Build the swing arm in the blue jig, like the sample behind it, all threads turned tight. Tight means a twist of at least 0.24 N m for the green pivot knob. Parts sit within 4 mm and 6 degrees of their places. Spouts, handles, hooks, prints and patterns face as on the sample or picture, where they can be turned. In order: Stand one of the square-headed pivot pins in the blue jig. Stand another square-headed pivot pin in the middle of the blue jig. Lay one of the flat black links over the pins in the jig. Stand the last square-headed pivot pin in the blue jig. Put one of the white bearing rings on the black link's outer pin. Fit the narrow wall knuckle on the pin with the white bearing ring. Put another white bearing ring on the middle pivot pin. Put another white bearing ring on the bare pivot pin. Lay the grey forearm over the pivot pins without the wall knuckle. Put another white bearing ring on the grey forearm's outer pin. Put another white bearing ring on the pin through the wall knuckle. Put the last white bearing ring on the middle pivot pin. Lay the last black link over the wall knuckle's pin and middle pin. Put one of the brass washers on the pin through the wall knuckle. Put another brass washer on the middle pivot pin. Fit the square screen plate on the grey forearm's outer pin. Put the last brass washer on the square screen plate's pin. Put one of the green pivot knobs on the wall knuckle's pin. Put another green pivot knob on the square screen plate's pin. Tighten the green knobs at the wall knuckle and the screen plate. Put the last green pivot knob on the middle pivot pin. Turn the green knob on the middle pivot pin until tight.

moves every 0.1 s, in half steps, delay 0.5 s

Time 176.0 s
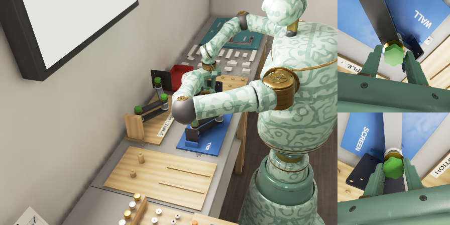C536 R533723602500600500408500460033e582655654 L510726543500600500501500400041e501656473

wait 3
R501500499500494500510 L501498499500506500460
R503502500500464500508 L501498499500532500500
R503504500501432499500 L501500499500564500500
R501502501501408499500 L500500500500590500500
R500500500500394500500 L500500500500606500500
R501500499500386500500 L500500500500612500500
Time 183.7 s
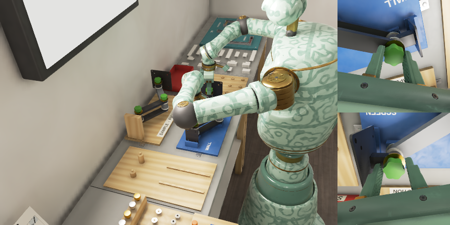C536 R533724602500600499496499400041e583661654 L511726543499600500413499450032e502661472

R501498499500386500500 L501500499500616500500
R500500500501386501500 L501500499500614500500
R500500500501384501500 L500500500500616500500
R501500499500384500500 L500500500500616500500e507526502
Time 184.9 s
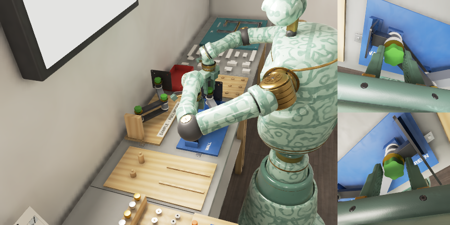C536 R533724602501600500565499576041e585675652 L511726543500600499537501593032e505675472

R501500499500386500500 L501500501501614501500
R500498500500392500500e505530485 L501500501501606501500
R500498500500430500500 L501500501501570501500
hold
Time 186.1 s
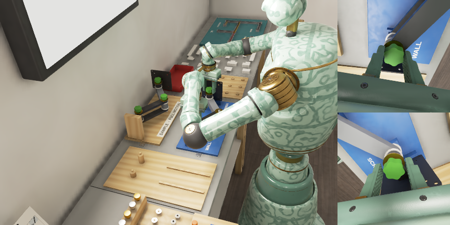C536 R533724602501600500421500561040e587687646 L511726543499600499591500458032e509685473

R503500500500614500500 L501500499500386500500
R501500499501614501500 L503500500500386500500
R501500499501616501500 L500498500500384500500
R501500499500614500500 L500498500500384500500e493480501
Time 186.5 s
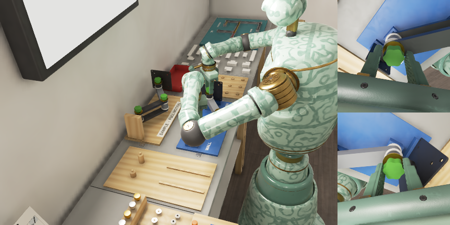C536 R533724602501600501477500597032e586682649 L510726543499600500597501525041e507681472

R503500500500614500500 L500498500500386500500
R501500499500616500500e497482506 L501500499500384500500
R501502499500614500500 L501500499500386500500
R500502500500614500500 L501498499500386500500
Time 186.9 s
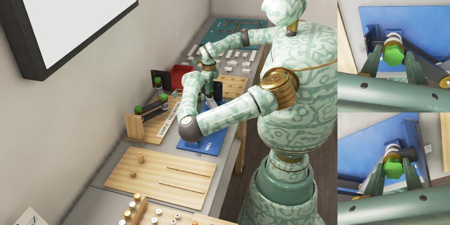C536 R533724602501600500556499583032e585677651 L511726543500600500547501588041e506676471

R500502500500614500500 L500498500500386500500
R500502500500616500500 L500498500500386500500
R500502500500616500500 L500500500500384500500e497486500
R500502500500616500500 L501500499500384500500
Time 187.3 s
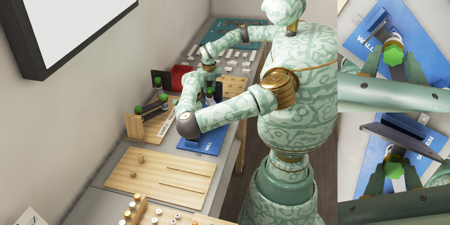C536 R533724602501600500599499516032e585672653 L511726543500600500467500594041e504672471

R500502500500614500500e499486501 L501500499501386499500
R500502500500614500500 L500498500500386500500
R501502501501614501500 L499498501500386500500
R501502501501616501500 L501500501500384500500
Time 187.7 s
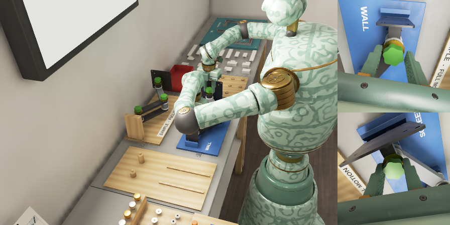C536 R533724602501600500578499438032e584667653 L510726543499600500409500541041e503667472

R501502501500616500500 L500500500500384500500
R500502503500614500500 L500498500500386500500
R500502503500616500500 L500498500500386500500
R501502501503606500500 L500498500500394500500e499488501
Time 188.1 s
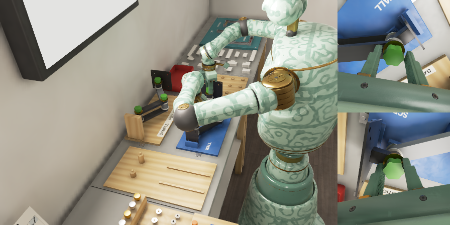C536 R533724602501600500509499400032e583663654 L511726543500600500408500461041e502663472

R501502501503568500500 L500500500500432500500
R500502503501528499500 L501500501501472499500
hold
hold
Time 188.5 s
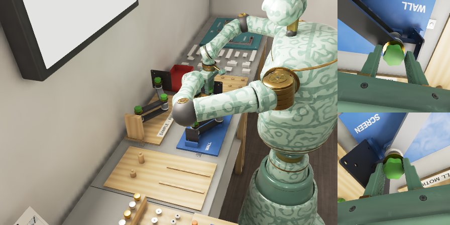C536 R533724602500600499433500426032e582658654 L510726543499600500467500406041e501659473

hold
hold
hold
hold
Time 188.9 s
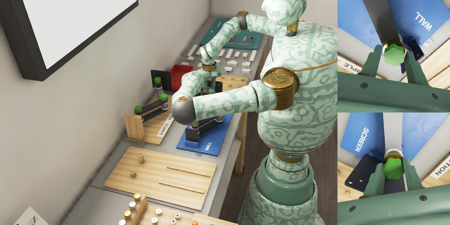C536 R533724602500600500408500460032e581654654 L511726543500600500507500400041e501657473

hold
R500500500500500500500
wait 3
R500500500500500500500
hold
hold
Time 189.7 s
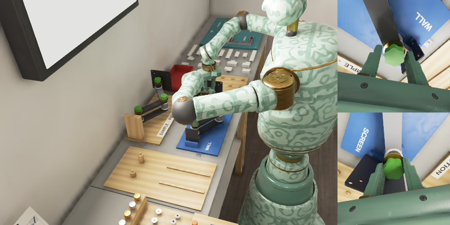C536 R533724602500600500408500461032e581654654 L511726543500600500507500400041e501657473

hold
R501500501501464501510 L500500500500534500460
R501502501501430501509 L500500500500568500500
R503502500500404500500 L500500500500594500500
R500500500500392500500 L500500500500606500500
R500498500500386500500 L500500500500614500500
R500498500500386500500 L500500500501616501500
R501500499501386499500 L500500500501616501500
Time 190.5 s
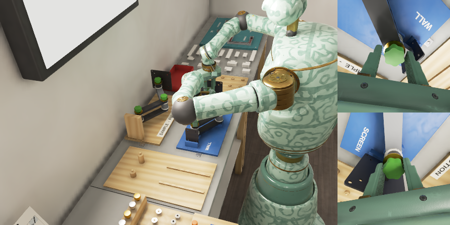C536 R533724602500600500412500453042e581655654 L510726543500600500499500400037e501657473

R500500500501386499500e503528497 L500500500501614501500
R501500499500386500500 L500500500500614503500
R501500501500384500500 L500500500500616503500e506526500
R501500501500384500500 L501500501500614503500
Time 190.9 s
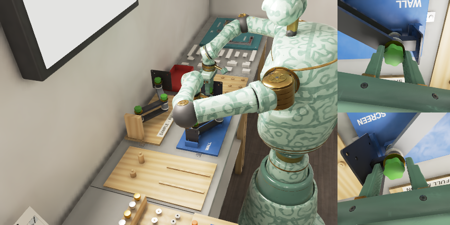C536 R533724602500600500467500406042e582659654 L511726543501600500433500426033e502661472

R500498500501386499500 L500500500500614500500
R500498497500386500500 L499500501500616500500
R501500499500386500500 L500500500501614501500
R501500499500386500500e504528493 L501500501503614500500
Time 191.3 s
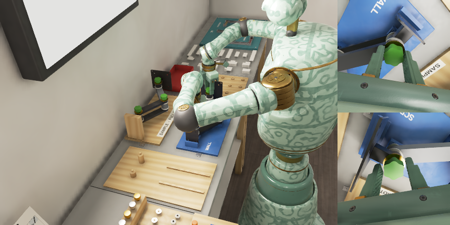C536 R533724602500600499546499411041e583664654 L511726543501600500400501499033e502665472

R500498500500384500500 L501500501503616500500
R500500500500384500500 L500500503501614499500
R500500500500384500500 L500500503501616501500e508528500
R500500500500386500500 L500500503503616500500
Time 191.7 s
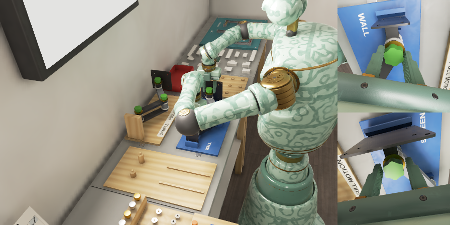C536 R533724602501600500596499474041e584668653 L511727543501600499432501573033e503669472

R500500500500386500500 L501500501503616500500
R500500500500386500500e505528490 L501500501501614499500
R500498500500386500500 L501500501500614500500
R501500499500384500500 L501500501501616499500
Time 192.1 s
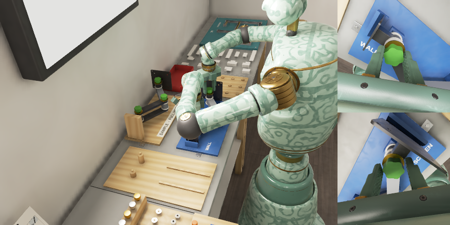C536 R533724602501600500585499553041e585673652 L511727543500600499506501600033e505673472

R501500499501384501500e505528487 L501500501501614499500e514530500
R500500500501384501500 L501500501501614499500
R501498501500392500500 L501500501501608501500
R501498501500432500500 L501500501501570501500
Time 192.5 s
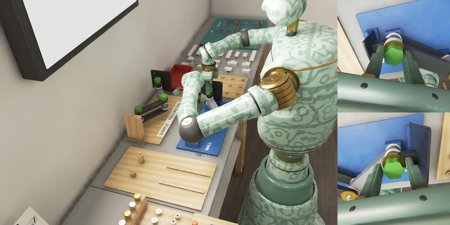C536 R533724602501600500519500598041e585678650 L510727543500600499577501563033e506678472

R500500500500474500500 L501500501500528500500
R500500500500496500500
R500500500
hold
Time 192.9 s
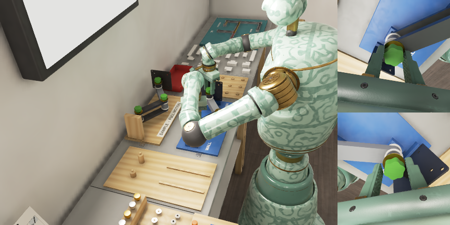C536 R533724602501600501440500580041e586683648 L510727543500600499599500487033e509683472

R500498500500506500460 L500500500501494499510
R500498500500534500500e499498501 L500500500501468499508
R500500500500566500500 L500500500500436500500
R503500500500594500500 L500498500499408501500
